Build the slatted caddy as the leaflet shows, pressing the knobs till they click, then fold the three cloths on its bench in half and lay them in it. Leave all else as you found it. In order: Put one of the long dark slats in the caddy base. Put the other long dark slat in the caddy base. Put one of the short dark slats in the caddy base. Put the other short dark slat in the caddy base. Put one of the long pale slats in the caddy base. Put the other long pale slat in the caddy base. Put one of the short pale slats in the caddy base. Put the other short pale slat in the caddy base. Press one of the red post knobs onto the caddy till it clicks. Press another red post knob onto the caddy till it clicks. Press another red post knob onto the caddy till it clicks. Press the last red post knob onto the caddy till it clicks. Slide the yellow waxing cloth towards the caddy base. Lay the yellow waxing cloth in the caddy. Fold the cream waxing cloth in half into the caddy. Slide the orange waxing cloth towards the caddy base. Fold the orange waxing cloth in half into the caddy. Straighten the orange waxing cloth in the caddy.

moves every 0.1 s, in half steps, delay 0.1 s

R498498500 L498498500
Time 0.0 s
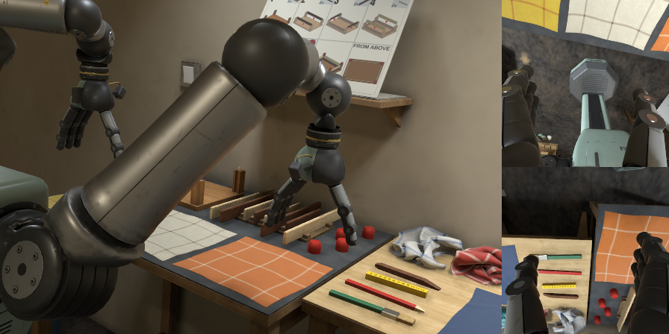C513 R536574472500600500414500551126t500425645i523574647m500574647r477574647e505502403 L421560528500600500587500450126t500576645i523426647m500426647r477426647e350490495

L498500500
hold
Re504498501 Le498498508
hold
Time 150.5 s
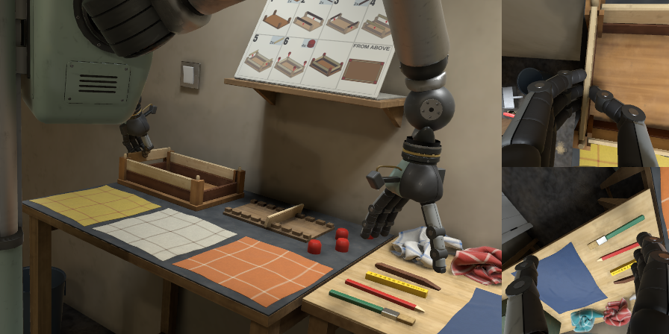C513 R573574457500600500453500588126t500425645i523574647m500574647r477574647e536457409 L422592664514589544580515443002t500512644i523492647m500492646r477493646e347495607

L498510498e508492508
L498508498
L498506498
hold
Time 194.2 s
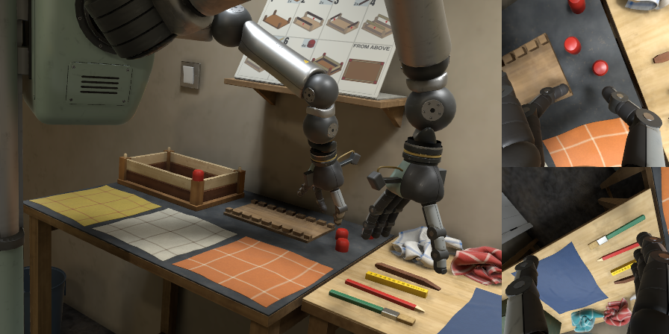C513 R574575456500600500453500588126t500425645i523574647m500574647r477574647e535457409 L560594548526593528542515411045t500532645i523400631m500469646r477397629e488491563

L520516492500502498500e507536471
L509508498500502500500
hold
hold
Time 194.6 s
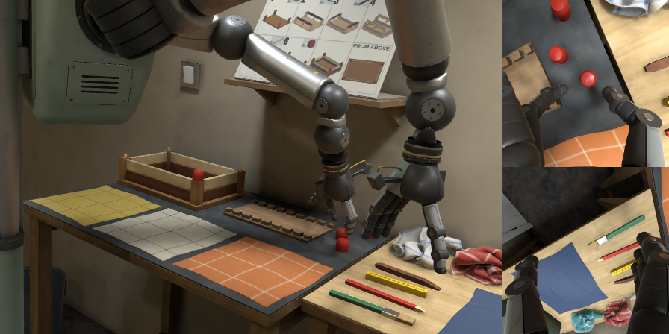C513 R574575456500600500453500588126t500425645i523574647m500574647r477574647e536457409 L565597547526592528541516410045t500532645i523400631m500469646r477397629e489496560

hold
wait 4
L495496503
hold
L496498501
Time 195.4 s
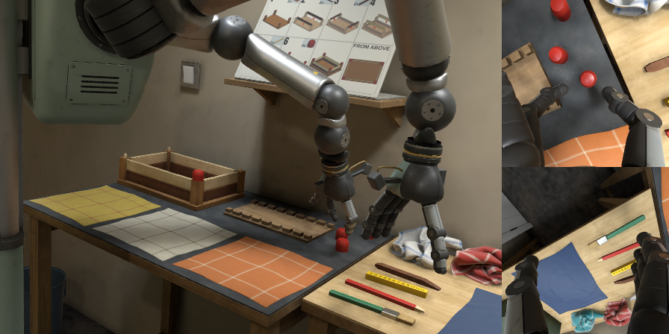C513 R574575456500600500453500588126t500425645i523574647m500574647r477574647e536457409 L564597547526592528541516410045t500532645i523400631m500469646r477397629e489495560

hold
L498502500
L500504502
L501506504
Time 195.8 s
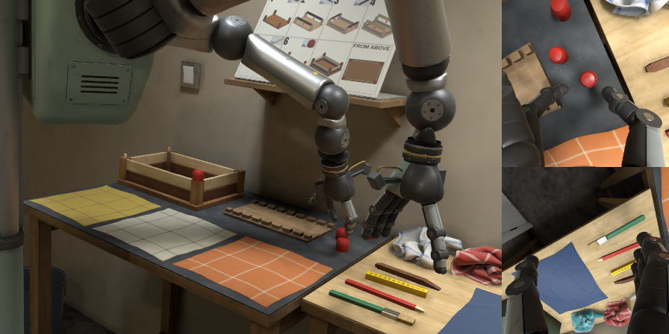C513 R574575456500600500453500588126t500425645i523574647m500574647r477574647e536457409 L565598547526592528541516410045t500532645i523400631m500469646r477397629e489496560

L501508504500500498500
L501508504
L501506504
L501508504e497518495
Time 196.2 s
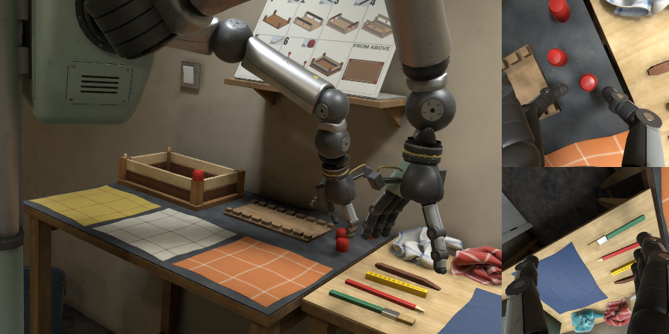C513 R574575456500600500453500588126t500425645i523574647m500574647r477574647e536457409 L566600548527592528541516410045t500532645i523400631m500469646r477397629e489497559

L500510502e500524492
L499508504
L500508502
L500508502
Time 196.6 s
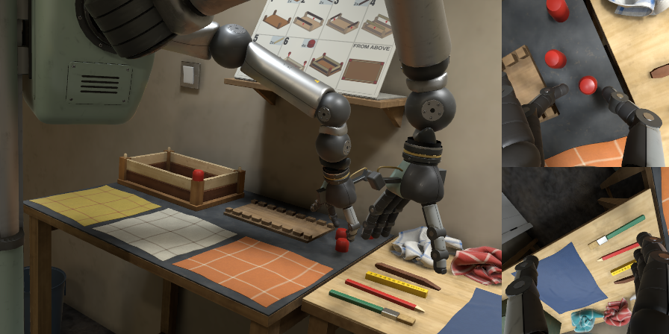C513 R574575456500600500453500588126t500425645i523574647m500574647r477574647e536457409 L566602548527592528541516410045t500532645i523400631m500469646r477397629e489501559

L498508502
L498508502500502498500
L498510502
L498510502
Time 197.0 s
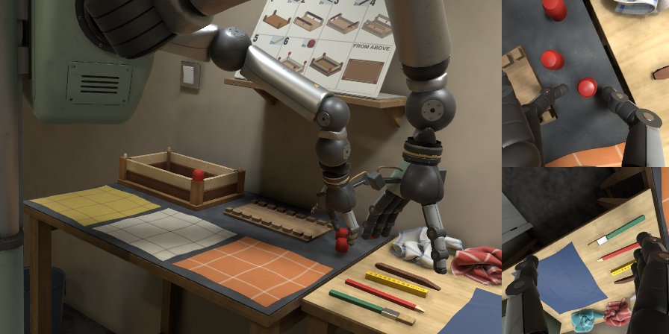C513 R574575456500600500453500588126t500425645i523574647m500574647r477574647e536457409 L567604549528592528540516410045t500532645i523400631m500469646r477397629e489502558

L498510500
L496508499
L496508501
L496508501
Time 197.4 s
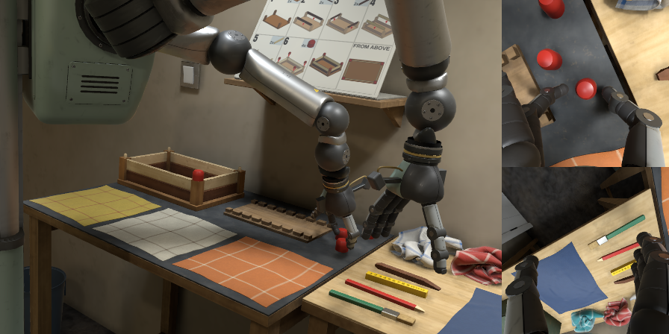C513 R574575456500600500453500588126t500425645i523574647m500574647r477574647e536457409 L567607549528592528540516410045t500532645i523400631m500469646r477397629e488504557

L496510501
L498510502
L498508502
L496508501
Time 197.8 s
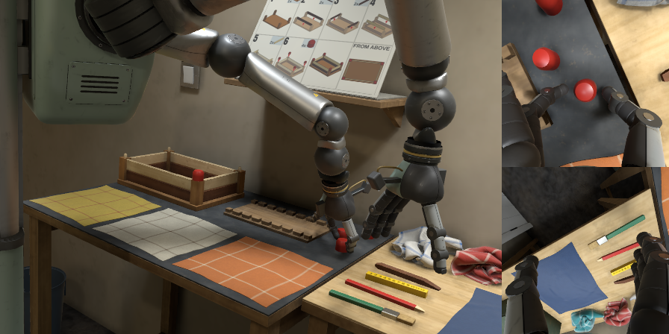C513 R574575456500600500453500588126t500425645i523574647m500574647r477574647e536457409 L567609549528592528540516410045t500532645i523400631m500469646r477397629e488505556

L496506501
L496498501
hold
Lt500501501
hold
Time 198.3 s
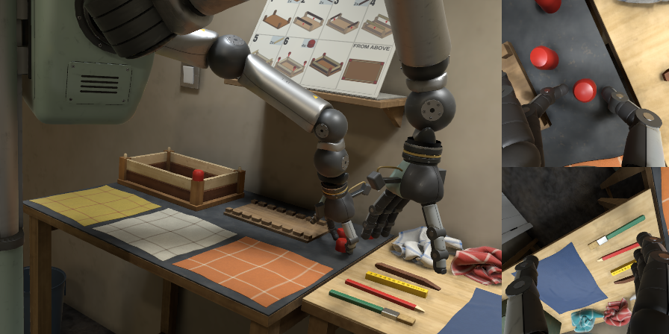C513 R574575456500600500453500588126t500425645i523574647m500574647r477574647e536457409 L567610548528592528540515410044t500532645i523400631m500469646r477397629e488506556

hold
hold
L497500503494498499500t500499500i500497498
L497500505491498496500t500496500m500504500
L497500505493500496500t500495500
